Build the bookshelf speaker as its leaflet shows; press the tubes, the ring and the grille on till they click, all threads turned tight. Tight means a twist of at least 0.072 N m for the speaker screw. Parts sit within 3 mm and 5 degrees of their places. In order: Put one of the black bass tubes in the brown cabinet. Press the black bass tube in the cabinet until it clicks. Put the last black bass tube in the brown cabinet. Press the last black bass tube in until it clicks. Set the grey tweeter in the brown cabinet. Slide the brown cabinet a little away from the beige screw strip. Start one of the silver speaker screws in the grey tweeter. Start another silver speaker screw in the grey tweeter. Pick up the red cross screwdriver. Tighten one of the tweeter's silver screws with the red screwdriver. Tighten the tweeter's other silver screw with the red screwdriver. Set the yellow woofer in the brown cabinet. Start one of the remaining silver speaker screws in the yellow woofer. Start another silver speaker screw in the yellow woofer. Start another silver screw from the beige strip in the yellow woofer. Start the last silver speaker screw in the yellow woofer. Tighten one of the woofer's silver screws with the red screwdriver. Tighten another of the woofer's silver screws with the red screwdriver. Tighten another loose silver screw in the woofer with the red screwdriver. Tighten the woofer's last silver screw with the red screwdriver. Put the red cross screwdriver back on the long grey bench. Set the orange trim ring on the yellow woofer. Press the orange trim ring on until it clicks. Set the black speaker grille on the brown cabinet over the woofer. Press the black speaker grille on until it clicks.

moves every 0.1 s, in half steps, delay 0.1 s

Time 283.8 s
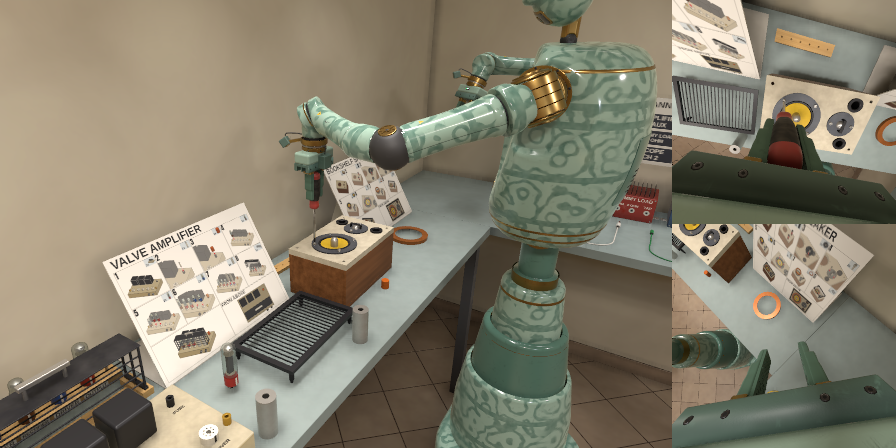C523 R609589688460590482460500592040e701542677 L484612554500600499547501588029e528563497

L500498498502382500500
L502498498502382500500
L502498500500382500500
L502498502500382500500
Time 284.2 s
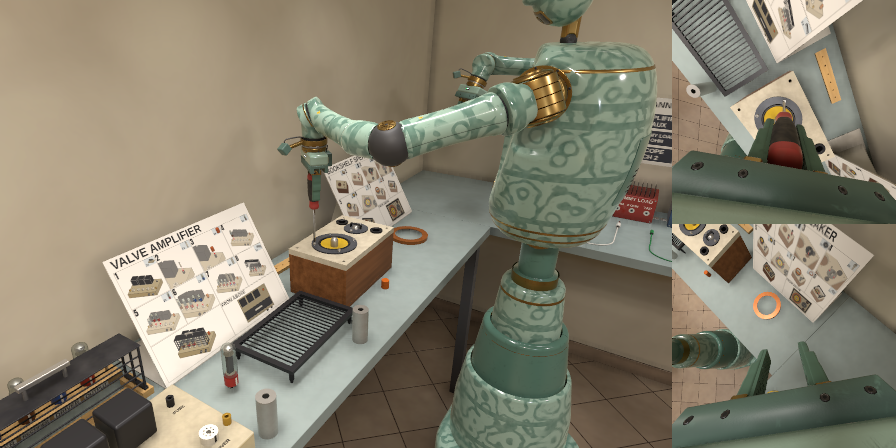C523 R609589688460590482460500592040e701542677 L484612554500600500461500592029e527560496

L502498500502382500500
L502498498502382500500
L502498498502382500500
L500500502500382500500
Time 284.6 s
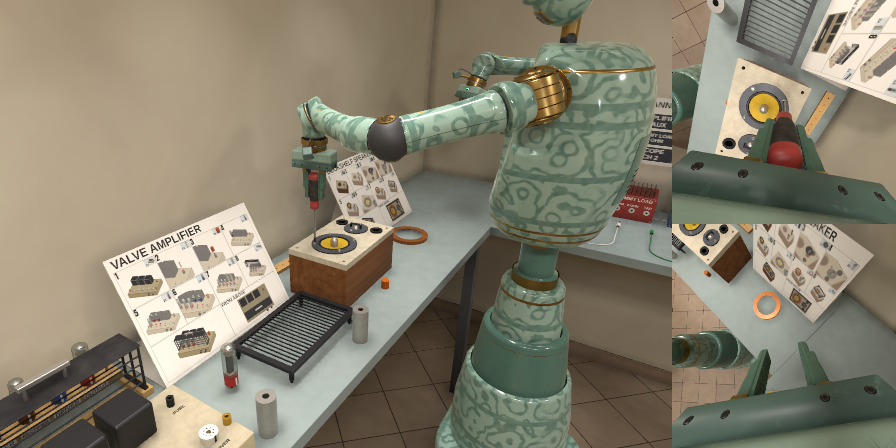C523 R609589688460590482460500592040e701542677 L484612554500600500404500528029e526557495

L500498500502382500500
L500498500502382500500
L502498498502382500500
L502498500502382500500
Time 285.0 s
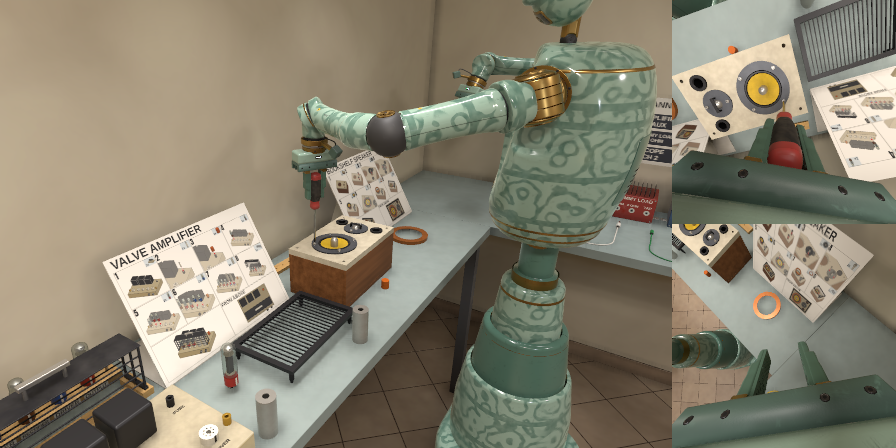C523 R609589688460590482460500592040e701542677 L484612554500600500418500443029e526555495

L500500500502382500500
L498498498502382498500
L502498500502384500500
L500498502500394500500
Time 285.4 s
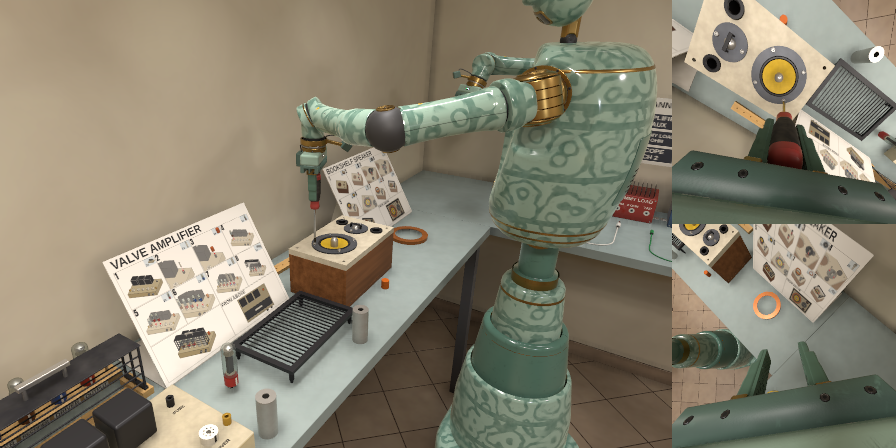C523 R609589688460590482460500592040e701542677 L484612554500600500493500400029e525552495

L500500502500412500500
L500498500500448500500
hold
hold
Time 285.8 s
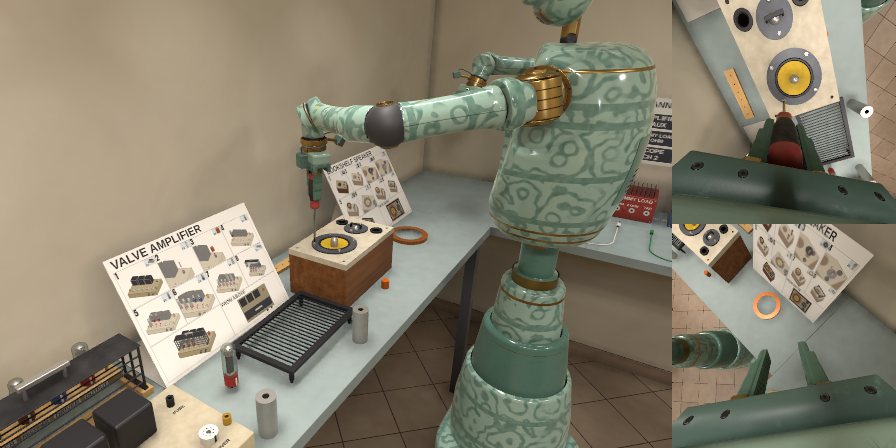C523 R609589688460590482460500592040e701542677 L484612554500600500543500410029e525550495

L502500500500500500500
hold
L500500500
L500506500
L500510500500506500500
L500508500500542500500
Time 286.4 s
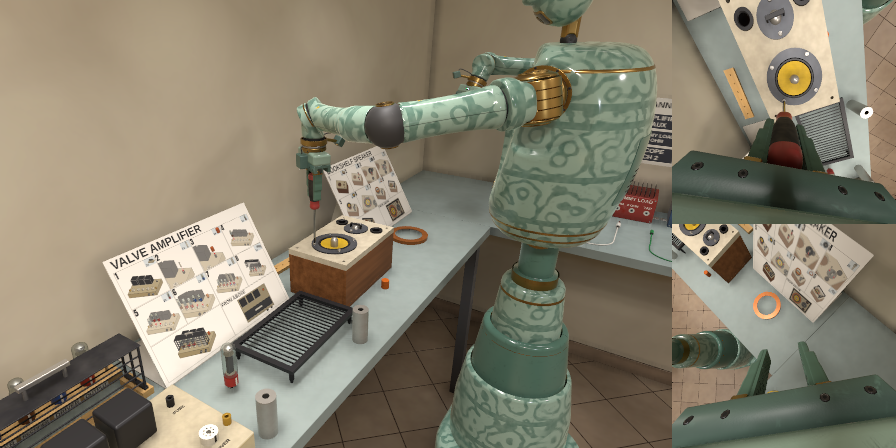C523 R609589688460590482460500592040e701542677 L484613554500600499544500410029e525551495

L500504498500580500500
L500504498500604500500
L500504498500616500500
L502504500498620500500e502508498
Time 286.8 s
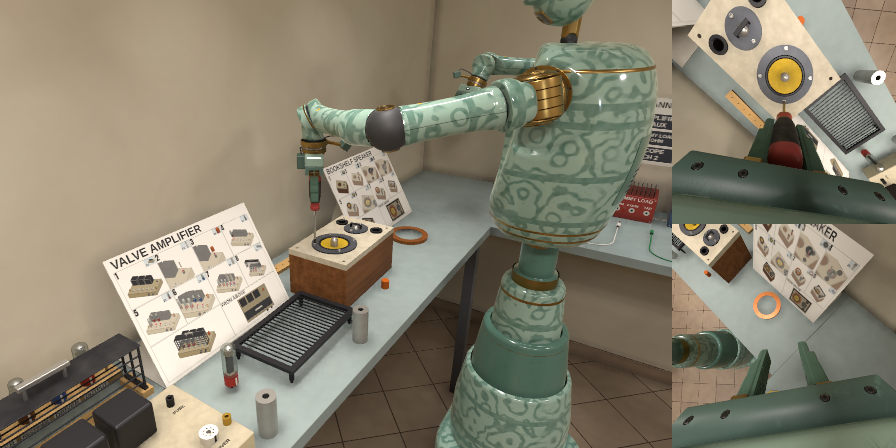C523 R609589688460590482460500592040e701542677 L484613554500600500494500400029e525553496

L502504500498620500500
L501504496500620500500
L501504496500620500500
L502504498498618500500
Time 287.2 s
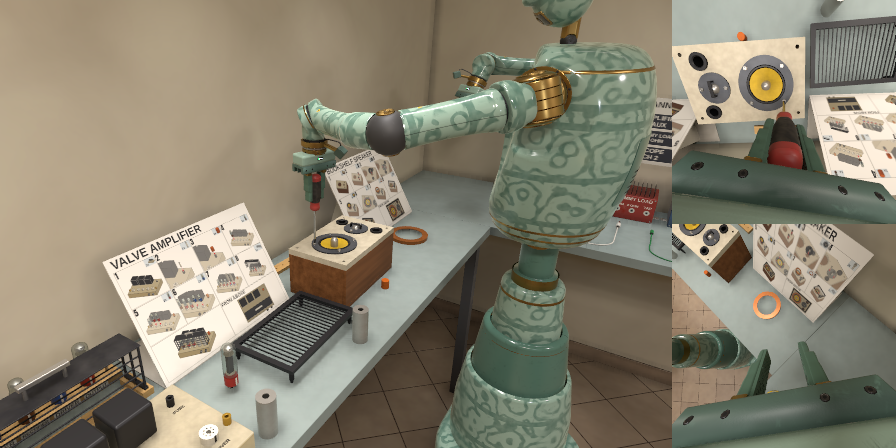C523 R609589688460590482460500592040e701542677 L484614554500600500419500442029e526555495

L502504500496620501500
L500504498498620500500
L502504498498620500500
L500504498498620500500
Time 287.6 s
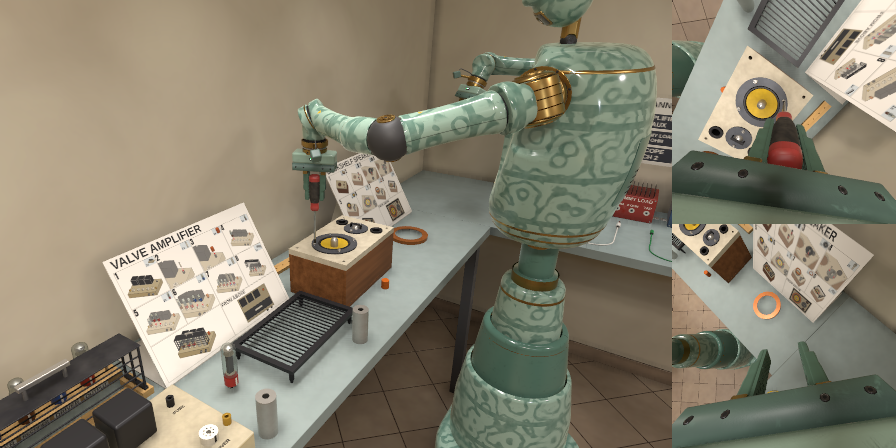C523 R609589688460590482460500592040e701542677 L484614554500600500404499526029e526558495

L500504498498620500500
L500504498498618500500
L500504498498620500500
L500504498498620500500
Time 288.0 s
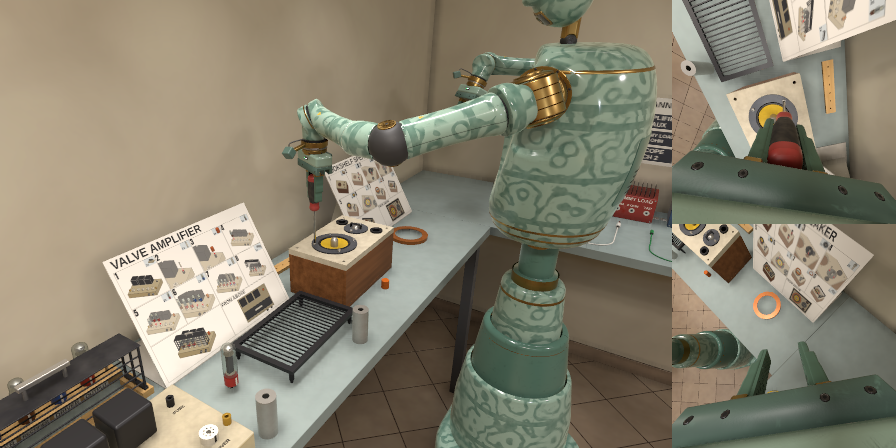C523 R609589688460590482460500592040e701542677 L484614554500600500460500592029e527560496

L500504498498620500500
L500504498498620500500
L500504498498616500500
L498504498498606500500
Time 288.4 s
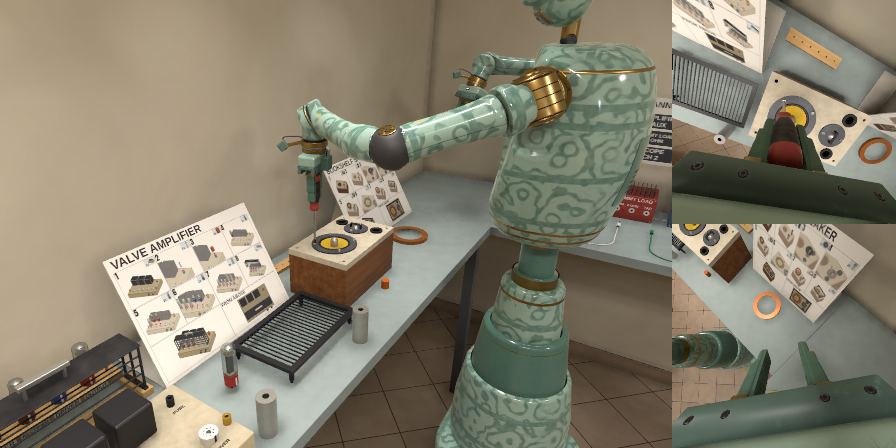C523 R609589688460590482460500592040e701542677 L484614554500600500546500589029e528563497

L497502496500590500500
L501496496500552502500
L502492498500512502500
L500490500498462500500
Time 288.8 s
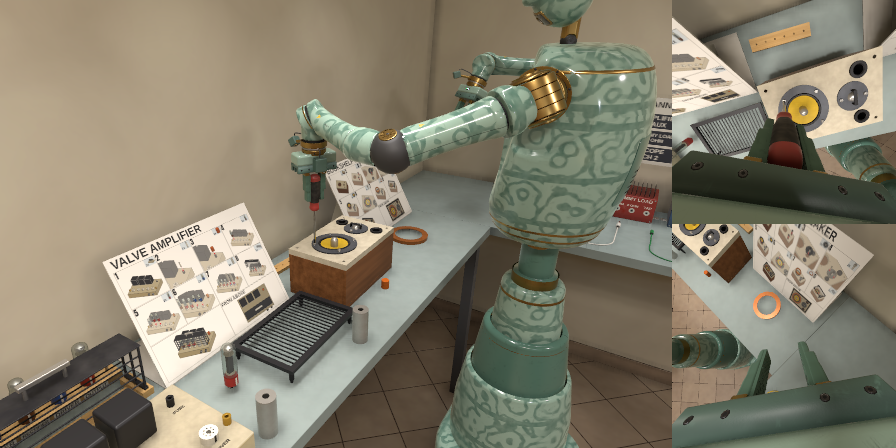C523 R609589688460590482460500592040e701542677 L484614554500600500589500545029e528565497

L500494500500420500500
L500498498502396500500
L502498498502386500500
L500498502500382500500
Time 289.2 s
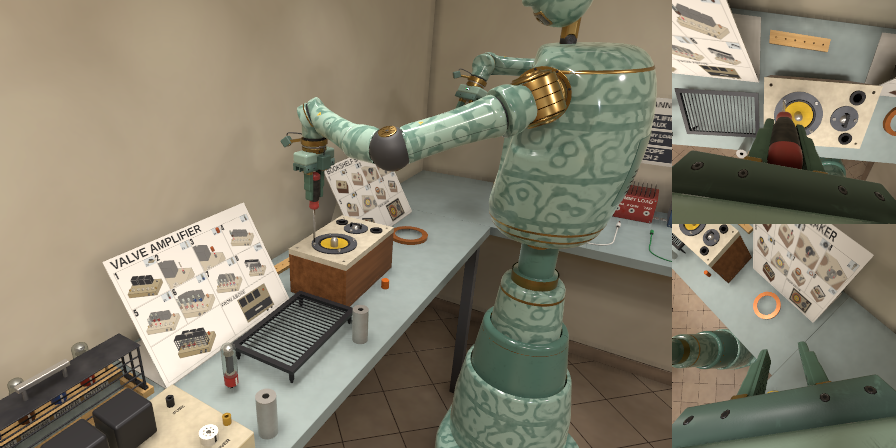C523 R609589688460590482460500592040e701542677 L484613554500600500557500582029e528563496

L502498502500382500500
L502498500502382500500
L500498498502382500500
L502498498502382500500
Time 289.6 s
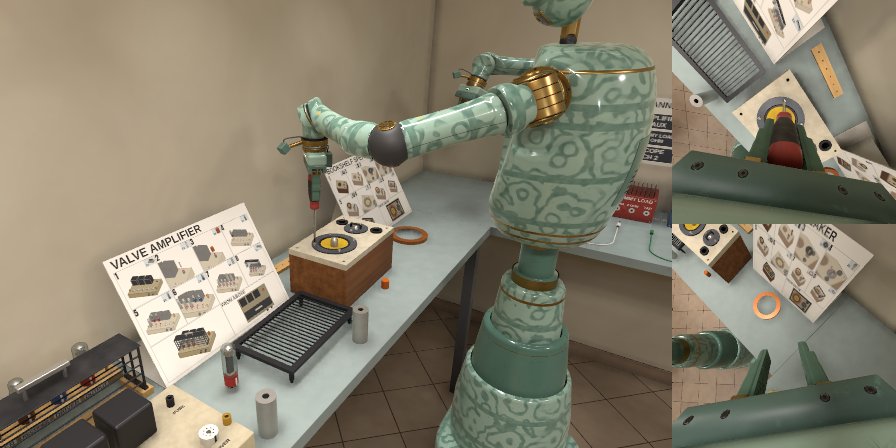C523 R609589688460590482460500592040e701542677 L484612554500600500471500596029e527560496

L502500500500382500500
L502498500502382500500
L500498500502382500500
L500498500502380500500
